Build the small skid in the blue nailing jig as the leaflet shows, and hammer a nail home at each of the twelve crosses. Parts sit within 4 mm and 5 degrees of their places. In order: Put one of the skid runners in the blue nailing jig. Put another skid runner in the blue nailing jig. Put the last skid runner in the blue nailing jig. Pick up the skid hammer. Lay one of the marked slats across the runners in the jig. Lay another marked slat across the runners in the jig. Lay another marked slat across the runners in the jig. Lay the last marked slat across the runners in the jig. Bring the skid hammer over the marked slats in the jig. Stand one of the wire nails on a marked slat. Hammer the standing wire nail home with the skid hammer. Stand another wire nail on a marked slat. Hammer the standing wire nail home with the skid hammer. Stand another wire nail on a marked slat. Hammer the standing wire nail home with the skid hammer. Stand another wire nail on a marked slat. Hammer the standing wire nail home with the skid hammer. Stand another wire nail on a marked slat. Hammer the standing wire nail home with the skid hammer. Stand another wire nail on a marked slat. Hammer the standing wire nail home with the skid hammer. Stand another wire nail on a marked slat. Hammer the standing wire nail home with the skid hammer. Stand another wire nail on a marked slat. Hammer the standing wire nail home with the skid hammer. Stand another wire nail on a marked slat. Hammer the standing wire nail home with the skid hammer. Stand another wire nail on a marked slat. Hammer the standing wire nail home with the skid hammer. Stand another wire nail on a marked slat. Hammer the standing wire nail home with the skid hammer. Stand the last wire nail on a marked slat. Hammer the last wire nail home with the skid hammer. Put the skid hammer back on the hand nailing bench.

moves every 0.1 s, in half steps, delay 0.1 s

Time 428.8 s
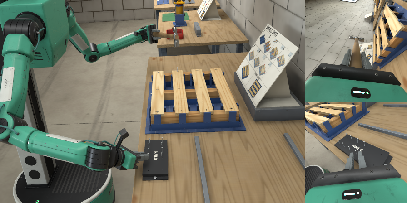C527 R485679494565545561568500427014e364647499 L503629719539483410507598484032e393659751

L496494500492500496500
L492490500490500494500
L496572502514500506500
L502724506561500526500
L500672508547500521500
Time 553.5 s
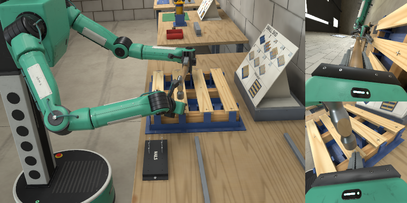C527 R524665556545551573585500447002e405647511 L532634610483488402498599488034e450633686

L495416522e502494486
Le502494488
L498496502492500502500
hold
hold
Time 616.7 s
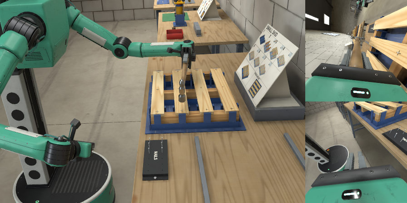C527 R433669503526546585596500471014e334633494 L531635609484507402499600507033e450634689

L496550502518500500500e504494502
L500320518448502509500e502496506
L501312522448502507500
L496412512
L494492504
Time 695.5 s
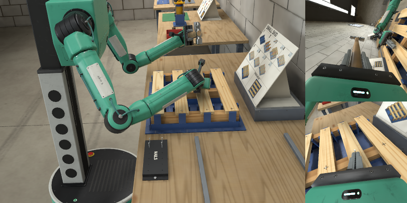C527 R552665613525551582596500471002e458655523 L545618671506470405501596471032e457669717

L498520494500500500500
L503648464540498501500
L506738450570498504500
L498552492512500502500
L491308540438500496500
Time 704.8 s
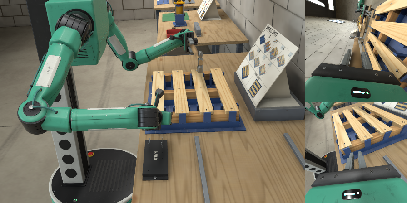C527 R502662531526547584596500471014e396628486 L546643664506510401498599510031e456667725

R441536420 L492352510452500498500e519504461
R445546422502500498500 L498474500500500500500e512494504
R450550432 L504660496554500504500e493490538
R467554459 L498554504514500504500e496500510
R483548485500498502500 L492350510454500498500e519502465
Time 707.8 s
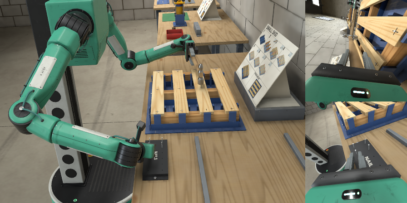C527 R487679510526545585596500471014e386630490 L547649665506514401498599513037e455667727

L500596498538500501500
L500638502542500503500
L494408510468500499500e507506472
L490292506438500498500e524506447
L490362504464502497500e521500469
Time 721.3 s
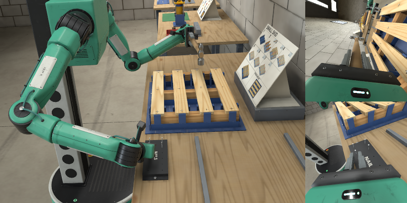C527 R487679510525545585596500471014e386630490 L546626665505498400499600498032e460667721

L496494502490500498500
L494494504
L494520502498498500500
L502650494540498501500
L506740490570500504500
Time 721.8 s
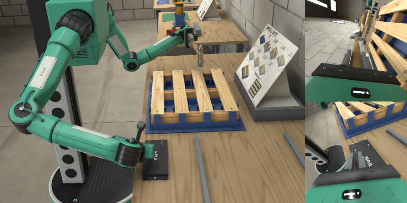C527 R487679510526545585596500471014e386630490 L546631665506502400500600502032e458667722

L500548502512500502500e498498508
L490346510456500500500e521500469
L496468500506500500500e516492505
L502662492558500502500e495490536
L498550504516500503500e498498512
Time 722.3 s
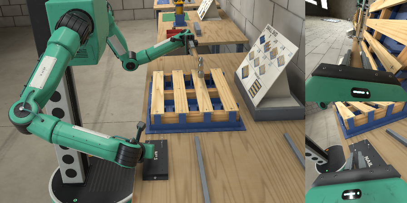C527 R486679509526545586596500471014e387630490 L546647663506516402499599516033e457667723

L492344514456500500500e523500471
L498470502502500500500e514494504
L502662492556500502500e493490536
L498550504514500502500e498498510
L491320518446500498500e525500465
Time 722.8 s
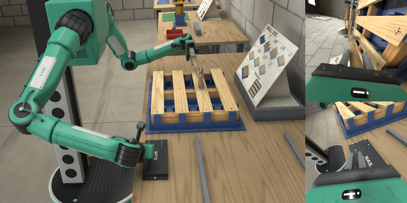C527 R486679510526545585596500471014e387630490 L547654663506522403499598522044e455667725

L489312516450502498500e531496469
L490414508e518496487
Le504500498
hold
hold
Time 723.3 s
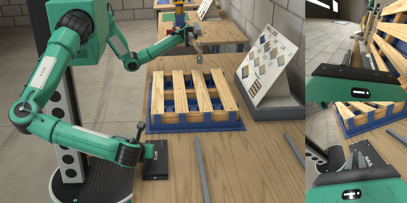C527 R487679510525545585596500471014e386630490 L546625666505496400500600496032e459667721

hold
L496496502492500498500
L498496504
hold
hold
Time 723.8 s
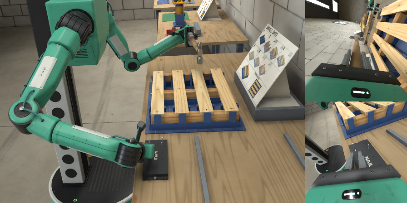C527 R487679510525545585596500471014e386630490 L546626666505496400500600496032e459667721

hold
L498496496
L500522490500500500500
L505652482542498503500e483500523
L508742486570498504500e477496541
L498550502512500502500e496500506
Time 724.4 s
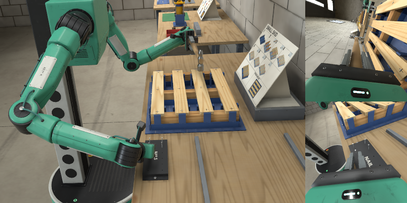C527 R487679510526545585596500471014e386630490 L547639663506510401500600510032e457667723

L490348512456500500500e521500471
L498464502504500500500e514492506
L502660494558500502500e495490536
L496550506514500502500e496500512
L491346516452500498500e519502471
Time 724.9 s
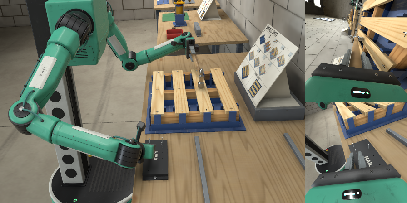C527 R486679510526545585596500471014e387630490 L547652662506522403499598522041e456667725

L498468504504500500500e512496502
L502658492562500502500e493492534
L496548504518500503500e494498512
L491348520456500500500e517500473
L496472506502500500500
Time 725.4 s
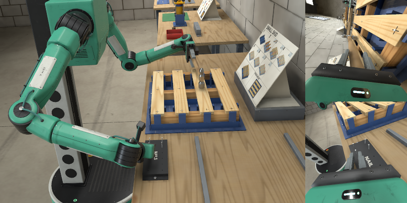C527 R487679510526545585596500471014e386630490 L547649663506518402499598518035e456668723

L502660494556500502500
L498550504514500504500
L491320518446502498500
L491312516450502496500e529498465
L490414508
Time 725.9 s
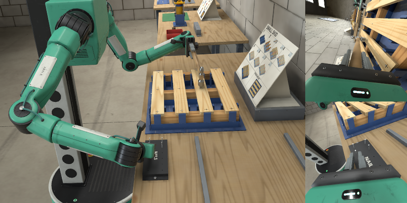C527 R487679510525545585596500471014e387630490 L547636665506506400499600506035e457667722

L494492504
hold
L500496502494500500500
L498494500492500500500
L496494502490500498500
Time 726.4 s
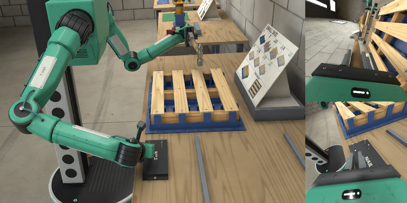C527 R487679510525545585596500471014e386630490 L546626665506499400500600499032e460667721

L496494504490500498500
L500578498518500501500
L508728486566498504500
L504672494548500502500
L494404512466500497500
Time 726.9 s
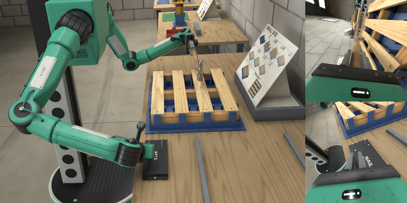C527 R487679510526545585596500471014e386630490 L547648664506521402499598521035e456667725

L492372510466500499500e517500481
L500592498538500503500e501492524
L502634498542500503500e491496524
L494402514468500497500e511500482
L492374512466500499500e517500481
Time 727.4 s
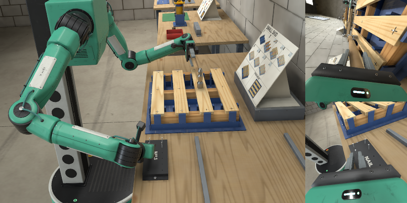C527 R486679510526545585596500471014e386630490 L547653664505523403499597523043e455667725

L500592498538500501500e499492524
L502634496542500503500e489496526
L494402514470500499500e513500484
L494374512466500499500e517500481
L500592498536500501500e499492524
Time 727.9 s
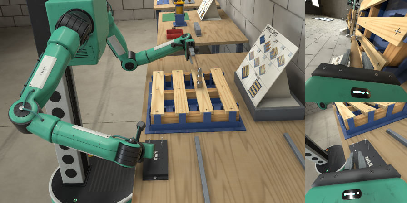C527 R487679510526545585596500471014e386630490 L547643665506511401499599511036e456668723

L500634496542500503500e489496524
L494402514470500499500e513500484
L491288518440500498500e529500463
L490360514464500495500e523496477
L492456506e508498490
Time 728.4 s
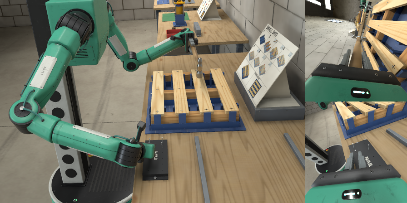C527 R487679510525545585596500471014e387630490 L546631666506501400499600501032e458667722

L496492504496500500500e504500498
Le504500496
hold
hold
L502496500
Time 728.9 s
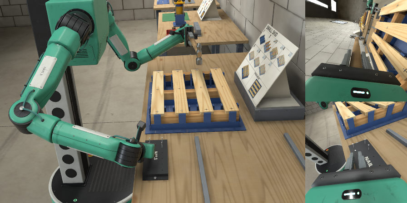C527 R487679510525545585596500471014e386630490 L546626667506498400500600498032e459667721

L506522496500500500500
L510650486540498503500e487500522
L508740486570500504500e477498539
L498552502512500502500e496500506
L491348516456500500500e519500473
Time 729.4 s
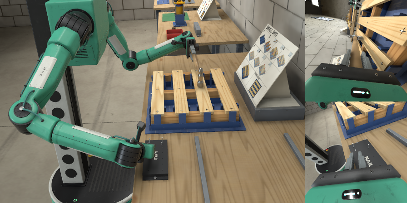C527 R487679510526545585596500471014e386630490 L548652664506522403499598522040e457667725

L496466506504500498500e512492508
L500660492558500500500e491492536
L496548504514500504500e496498512
L493344518454500500500e521500473
L496466504500500500500e512494504
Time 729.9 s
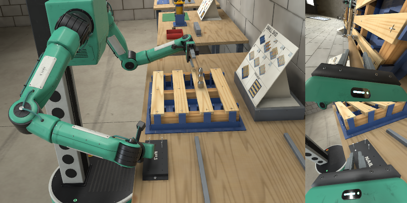C527 R487679510526545585596500471014e386630490 L547650665506517402499599517035e456667724

L500660490556500502500e491494532
L496548502514500502500e496500508
L491320520446500498500e525500467
L491310520448500498500e531496469
L492414510e517496485
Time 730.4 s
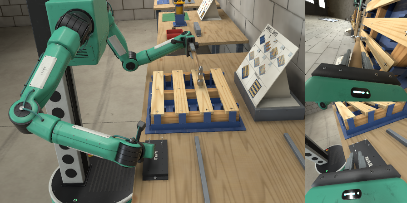C527 R487679510525545585596500471014e386630490 L547636666506505400499600505036e458667722

L494490504494500500500e504500496
L498494504496500498500e504498496
Le504500494
Le504500492
Le502502490
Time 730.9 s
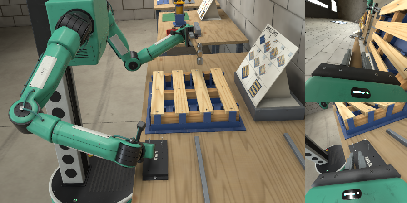C527 R487679510525545585596500471014e386630490 L547626667505498400500600498032e460667721

hold
L498494502
L502520500500500500500
L506650488542498503500e483500525
L505742484572498503500e473498539
L498550502514500502500e494500506
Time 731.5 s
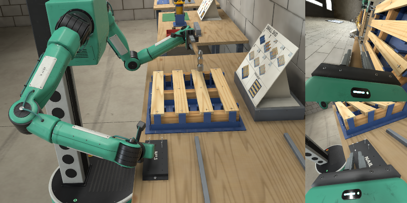C527 R487679510526545585596500471014e386630490 L548639666506511401500599511032e458667724

L491348516456500500500e521500473
L496466504504500500500e512492508
L500660492558500502500e491492536
L496548504516500501500e496498512
L493344520456500500500e521500475
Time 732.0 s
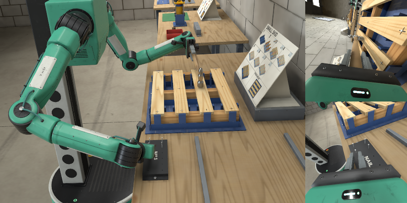C527 R486679510526545585596500471014e387630490 L548652665506523403499597523041e456667725

L496468504500500500500e510494504
L498662490556500502500e489494534
L496548502516500501500e496500510
L493320518448500498500e527500467
L491314516456500498500e533494471
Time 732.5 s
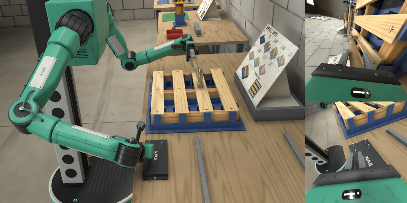C527 R486679510526545585596500471014e386630490 L547649666506517402499598517035e456668724

L490416508484502499500e518494487
hold
L500496504496500498500
hold
hold
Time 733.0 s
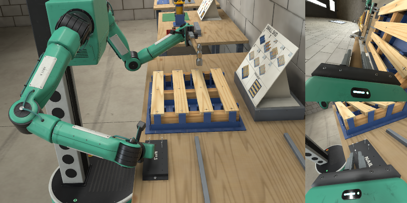C527 R487679510525545585596500471014e386630490 L547626668506500400500600500032e460666721

L498494502
L502520502500500500500
L508652490542498503500
L506742486572500503500
L496554500514500502500
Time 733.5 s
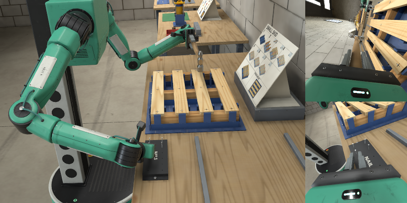C527 R487679510526545585596500471014e386630490 L548639666506514401500599514032e459666724

L490348514458500501500e519502471
L496466504502500500500
L500658490558500500500
L496550502516500503500
L493342518454500500500
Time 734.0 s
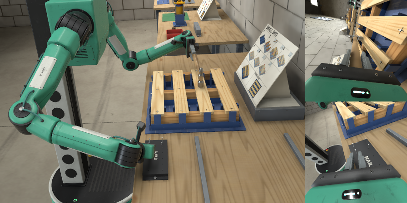C527 R486679510526545585596500471014e387630490 L548653665506525403499597525043e456667725

L496466504502500500500e510496502
L498658490558502502500e489494528
L496548500516502501500
L493320518446500498500
L491312516450500498500
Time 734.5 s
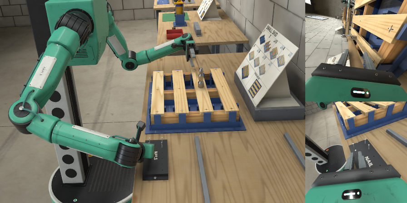C527 R487679510526545585596500471014e387630490 L547650666506520402499598520036e456667724

L492414508
L496490504
hold
hold
L496494500492500498500
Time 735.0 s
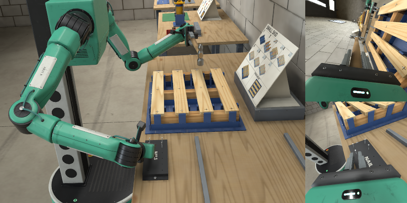C527 R487679510525545585596500471014e386630490 L547626668506501400499600501032e460666722

hold
L496494500490500500500
L500578492518500501500
L505728482566500504500e473502535
L500672490548500502500e479502525
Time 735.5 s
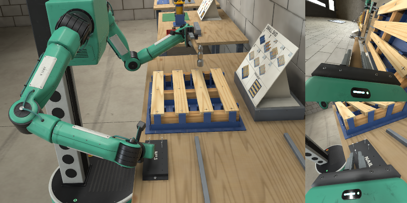C527 R487679510526545585596500471014e386630490 L547632666506506400500600506032e459667722

L492408510466500499500e509504478
L494374510468500499500e519498483
L500592496538500501500e499492524
L500634494542500503500e489496524
L492402512468500499500e513500482
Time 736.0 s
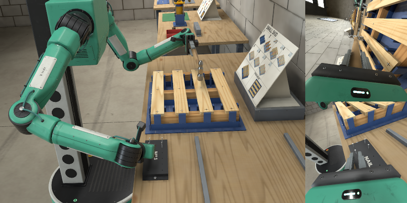C527 R487679509526545585596500471014e387630490 L547648665506522403499598522035e456667724

L494374512466500499500e519498481
L500594496538500501500e499492524
L500636494544500502500e489496526
L492404512470500497500e515500481
L491288520438500496500e533498461
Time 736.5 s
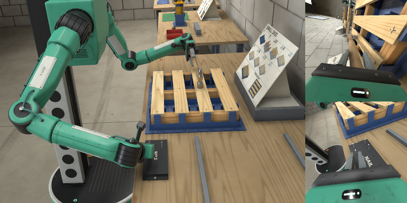C527 R486679510526545585596500471014e387630490 L547654665506524403499597524044e455667725

L490360514464502497500e527494479
L494458506e512498490
L498494504496500500500e504500496
Le502500494
hold
